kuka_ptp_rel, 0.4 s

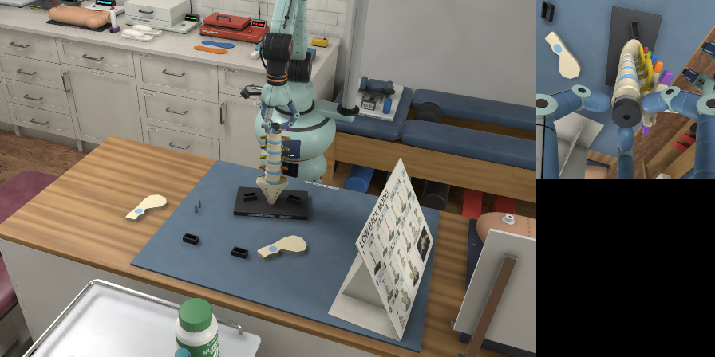R joints -12 15 92 0 68 -165, 481 99 310, 1 1 -100, -100 6 -1, 36, tips 0 -26 133, 23 13 132, -23 13 133. Torso joints 321. Base. Camera 1744 541 1054, -77 -28 -57, -36 93 3

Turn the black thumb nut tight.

GRIP(26.6)
SET_thumb({thumb_x 0.0, thumb_y 4.6, thumb_z -1.0})
SET_index({index_x -4.6, index_y -3.2, index_z -0.6})
SET_middle({middle_x 5.8, middle_y -3.4, middle_z -0.9})
